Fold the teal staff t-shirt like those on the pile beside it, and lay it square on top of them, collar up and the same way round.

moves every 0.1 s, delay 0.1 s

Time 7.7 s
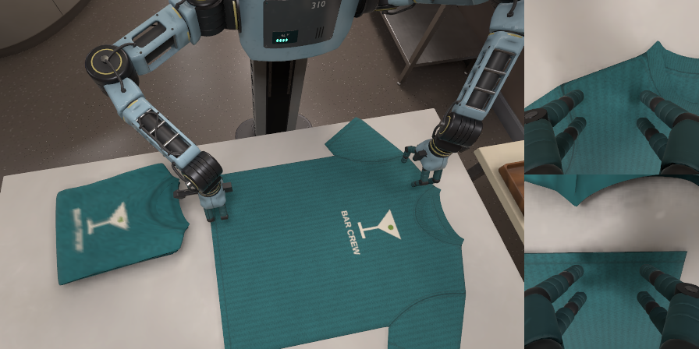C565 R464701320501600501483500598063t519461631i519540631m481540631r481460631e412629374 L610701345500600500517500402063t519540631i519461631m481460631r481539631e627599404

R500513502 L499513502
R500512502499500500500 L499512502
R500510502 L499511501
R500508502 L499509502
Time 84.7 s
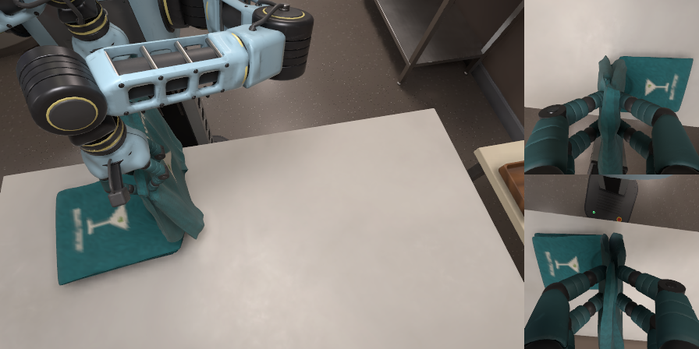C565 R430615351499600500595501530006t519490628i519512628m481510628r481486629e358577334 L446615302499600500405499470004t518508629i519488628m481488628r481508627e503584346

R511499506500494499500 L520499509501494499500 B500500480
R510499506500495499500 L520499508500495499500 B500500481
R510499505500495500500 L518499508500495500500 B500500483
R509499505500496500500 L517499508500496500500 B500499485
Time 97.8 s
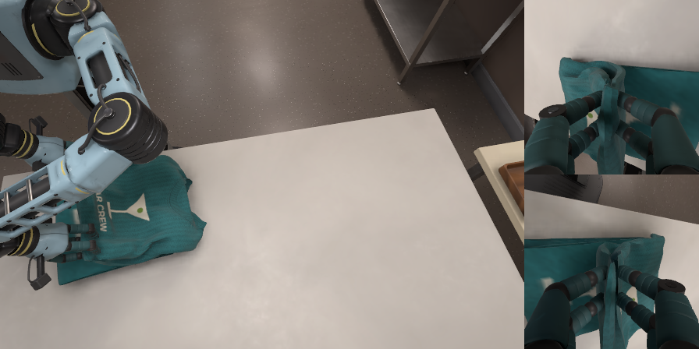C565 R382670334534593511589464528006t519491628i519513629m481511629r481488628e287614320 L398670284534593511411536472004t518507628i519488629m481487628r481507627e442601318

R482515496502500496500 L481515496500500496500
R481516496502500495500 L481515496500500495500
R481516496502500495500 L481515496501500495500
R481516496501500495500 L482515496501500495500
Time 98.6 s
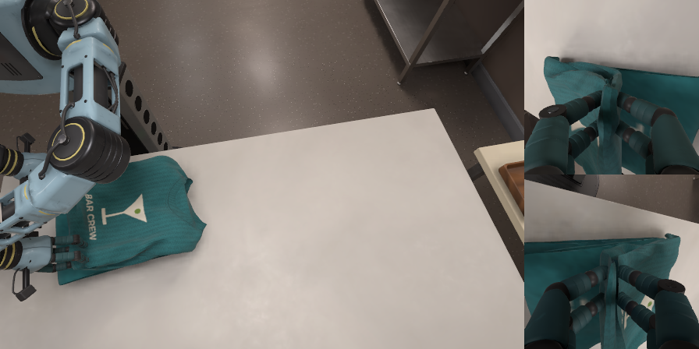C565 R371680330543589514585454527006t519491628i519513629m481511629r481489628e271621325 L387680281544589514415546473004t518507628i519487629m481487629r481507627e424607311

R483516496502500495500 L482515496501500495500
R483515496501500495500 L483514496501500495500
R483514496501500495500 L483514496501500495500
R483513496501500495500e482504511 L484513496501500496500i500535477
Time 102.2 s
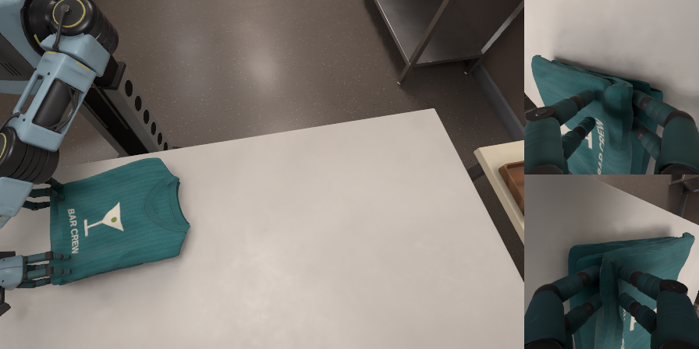C565 R352695325559579518575438524015t518483629i519514628m481515628r481484628e251629339 L368695275559579519425562476039t518527631i519473631m481472631r481528631e383623318

Rt500500502i500502502m500502502r500498502
Rt500500501
hold
L502499502
Ri500501500 L502499503
Rm500501500
Rr500499500
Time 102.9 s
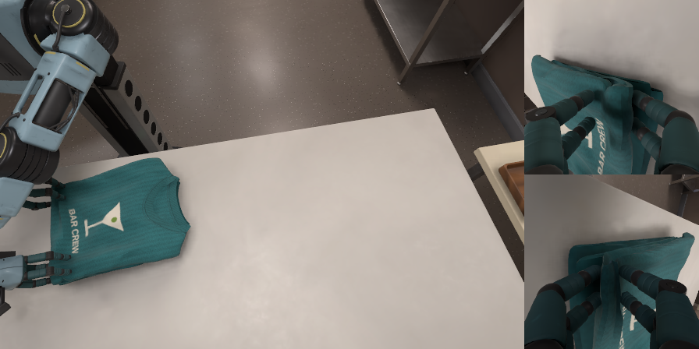C565 R352695325559579518575438524018t518482631i519516630m481517630r481482630e251629339 L368695275559579519425562476039t518527631i519473631m481472631r481528631e384623317

L502499502
hold
hold
R500499501t500499501i500501501m500501501r500499501 L500498501t500506500i500494500m500495500r500505500
R499498500t500488504i500512504m500512504r500489504 Lt500518500i500482500m500483500r500517500
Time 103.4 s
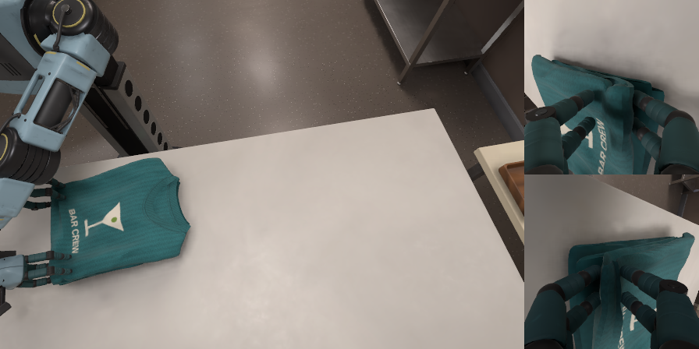C565 R352695325559579518575438524019t518482631i519517630m481518630r481481630e251629339 L368695275559579519425562476039t518528631i519473631m481472631r481528631e384623317

R498497500t500470504i500533504m500532504r500469504 L498497501t500529500i500471500m500471500r500529500
R497496500t500458500i500542501m500541501r500459501 L498497501t500538499i500466500m500466500r500535500
R497496499t500466497i500538497m500538497r500463497 L497498501500500501500t500537496m500475499r500535497
R495498498500500501500t500469494i500524496m500524496r500467494 L497496500t500516497i500486499r500519498
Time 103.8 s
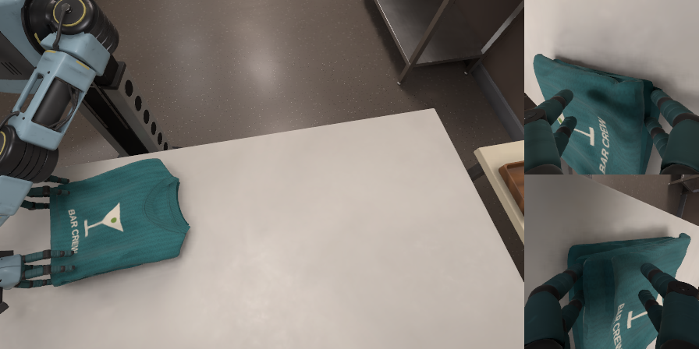C565 R351693324559579518575439524082t518451635i519549635m481549635r481455635e250628339 L367694275559579519425562476102t518561632i519443632m481443632r481556633e383623318

R496496499500500501500t500488497r500483495 L496494500t500501500r500505499
R496494500t500496499r500494498 L496494500499500501500t500495502
R496494501499500502500r500501500 L497494501499500502500
R496495500 L497494501
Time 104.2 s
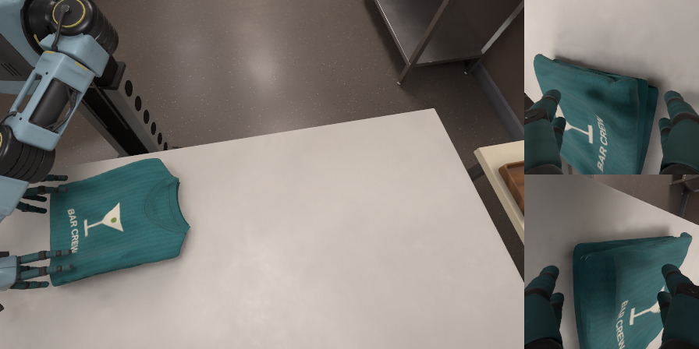C565 R350692324558579518576439524112t518433631i519565631m481566631r481432630e249627339 L366692274558579519424561476112t518567631i519434631m481435631r481567631e382622318

R497495499499500503500t500501500 L498494500499500502500r500499500
R498495499 L498495500499500502500
R498495500 L498495501499500503500
R498495501500500502500 L498495501
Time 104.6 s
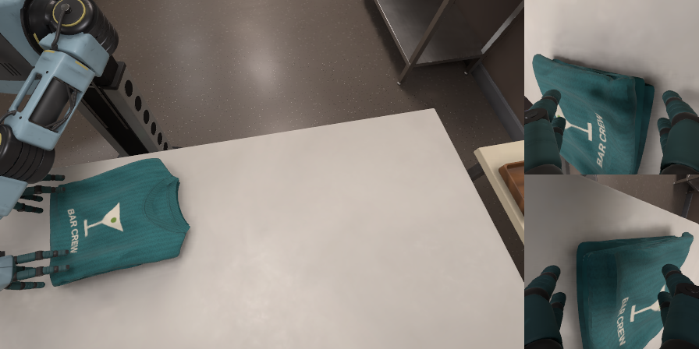C565 R348691323556581517577441524112t518434631i519566631m481566631r481434631e249626339 L364691274556581518423559475112t518566631i519434631m481434631r481566631e383621317

R497493500499500504500 L498492501499500504500
R496489500498500506500 L498488500499500505500
R496485499497500508500 L497484500498500507500
R497482500497500509500 L497481500497500509500
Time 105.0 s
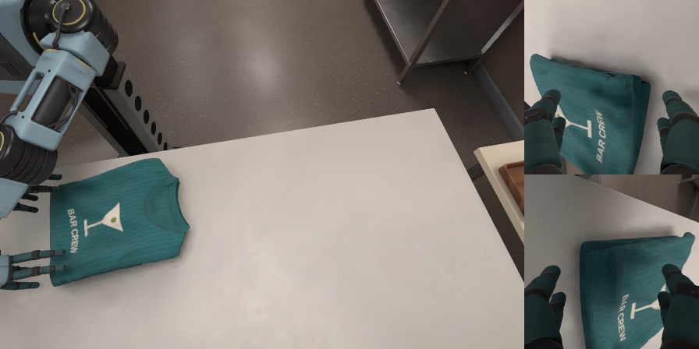C565 R347688323553583516580445525112t518434631i519566631m481566631r481434631e248624339 L363688273553583517421555475112t518566631i519434631m481434631r481566631e386619315

R497479499497500509500 L497479501497500510500
R498477500497500510500e506480489 L498476501497500510500
R500475500497500510500 L500474501497500510500
R502473501497499511500 L502473502497500511500
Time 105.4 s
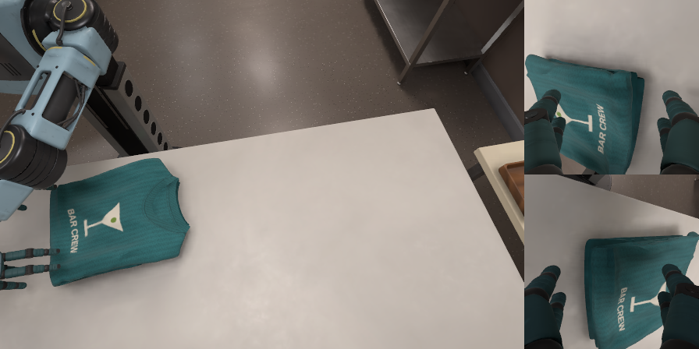C565 R346682322544589513585454527112t518434631i519566631m481566631r481434631e249619336 L362682273544589513415546473112t518566631i519434631m481434631r481566631e395613312

R504472502497500511500 L505471502497500511500
R507470503497500512500 L507470503497500512500
R509469504497500511500 L510468504497499511500
R511468505497500511500 L511468505497500511500
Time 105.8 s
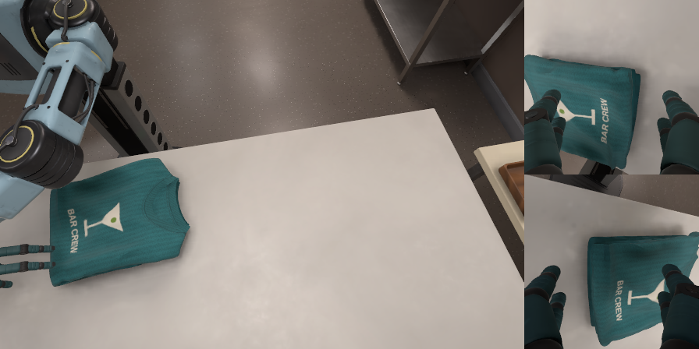C565 R347673323533594510590466528112t518434631i519566631m481566631r481434631e253612332 L362673273533594509410534472112t518566631i519434631m481434631r481566631e406607310

R512468505497499511500 L512468505498500510500
R513469505497500511500 L513469505498500510500
R514470505497500510500 L514470505498499510500
R514471505497500509500e530477488 L515471505498499509500
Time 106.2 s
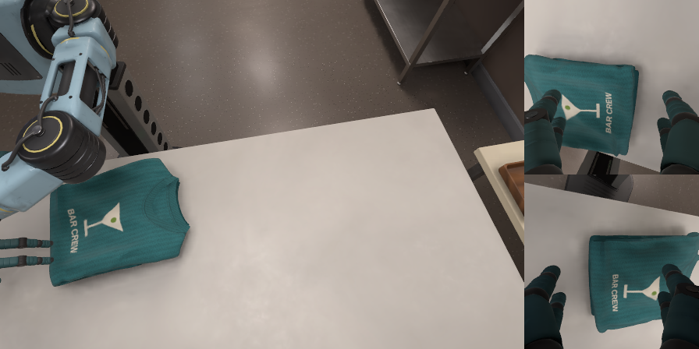C565 R350663324521598507593478529112t518434631i519566631m481566631r481434631e261605326 L366663274521598506407522471112t518566631i519434631m481434631r481566631e418602310

R515472506497500508500e529476490 L515472506498500508500
R516473506497500508500 L516473506498500508500
R516475507498500508500 L516474506498500507500
R517476507498500507500 L517475506498500507500
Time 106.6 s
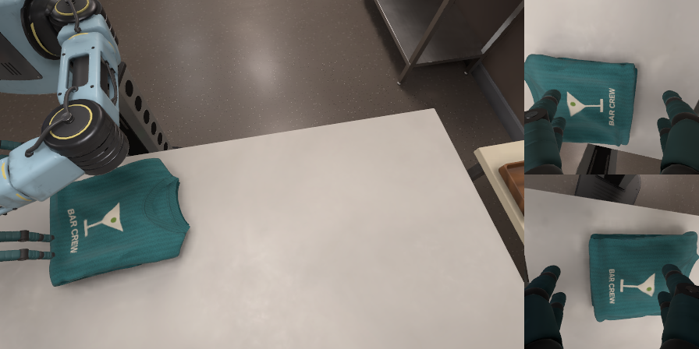C565 R355654325512599503595488530112t518434631i519566631m481566631r481434631e271598323 L371654276512599503405512470112t518566631i519434631m481434631r481566631e429598313

R517478506498499506500 L517478507499500506500
R516480506498500505500 L516480507499500505500
R515482506498500505500 L515481506499500505500
R514483506499500504500 L514483506499500504500
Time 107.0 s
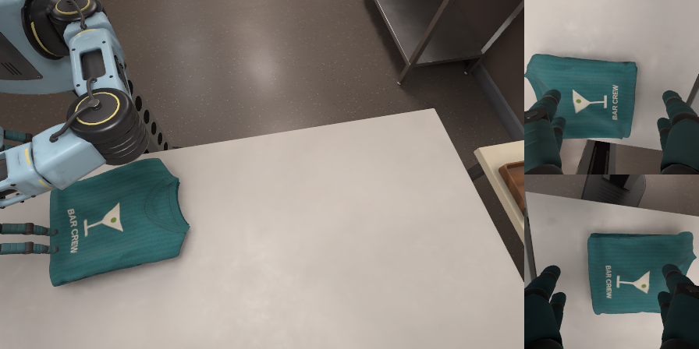C565 R360647327505600502595495530112t518434631i519566631m481566631r481434631e280592321 L376647277505600501405505470112t518566631i519434631m481434631r481566631e438596316

R513485506499500503500 L513485505499500504500
R512487505499500503500 L512488505
R508492504 L508491504
hold
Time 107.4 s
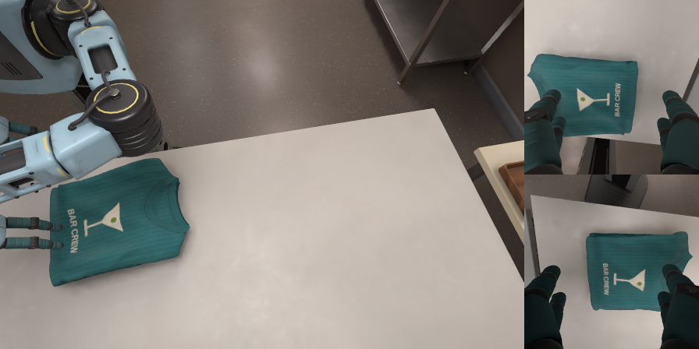C565 R364643328500600500595500530112t518434631i519566631m481566631r481434631e287589321 L380643279500600500405500470112t518566631i519434631m481434631r481566631e444595319

hold
L499499501500500500500
hold
hold
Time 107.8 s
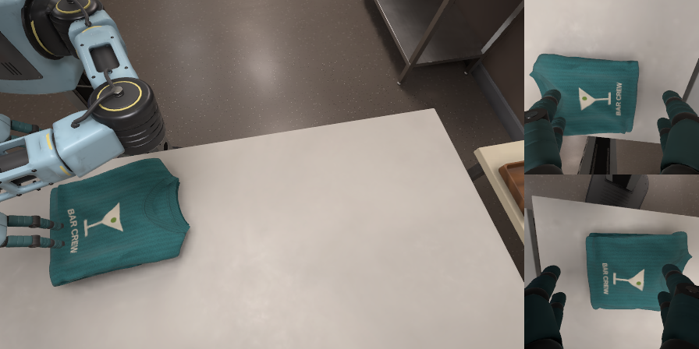C565 R365642328500600500595500530112t518434631i519566631m481566631r481434631e289588321 L381642279500600500405500470112t518566631i519434631m481434631r481566631e445595320

hold
hold
L497500501
R498499501
hold
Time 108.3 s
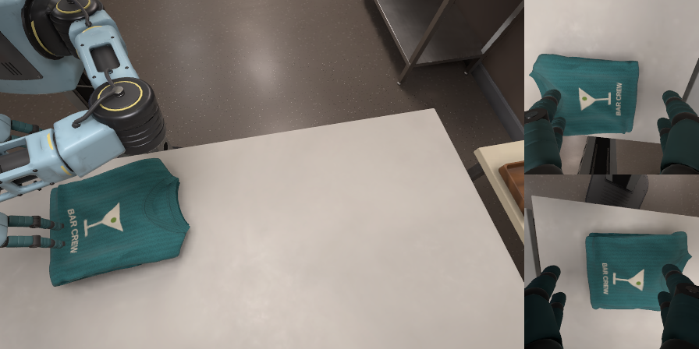C565 R365642329500600500595500530112t518434631i519566631m481566631r481434631e289588321 L381642279500600500405500470112t518566631i519434631m481434631r481566631e445595320

hold
L499499501
hold
hold
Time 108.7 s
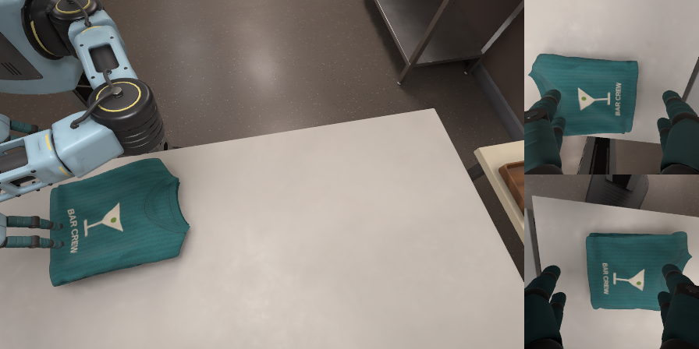C565 R365642328500600500595500530112t518434631i519566631m481566631r481434631e289588321 L381642279500600500405500470112t518566631i519434631m481434631r481566631e445595320

hold
hold
hold
hold
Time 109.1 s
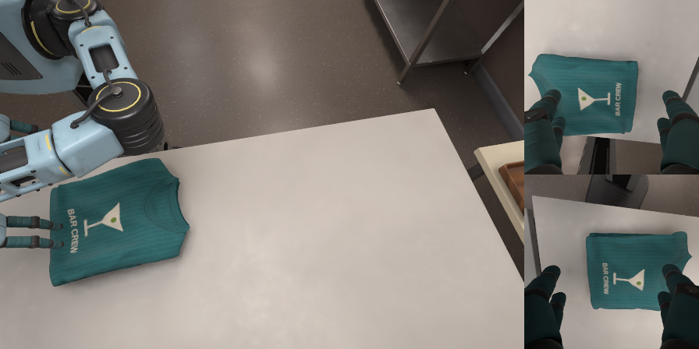C565 R365642328500600500595500530112t518434631i519566631m481566631r481434631e289588321 L381642279500600500405500470112t518566631i519434631m481434631r481566631e445595320

hold
hold
hold
hold
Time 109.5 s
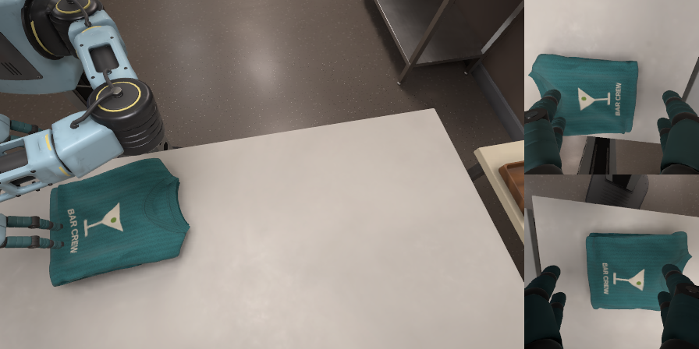C565 R365642328500600500595500530112t518434631i519566631m481566631r481434631e289588321 L381642279500600500405500470112t518566631i519434631m481434631r481566631e445595320

done
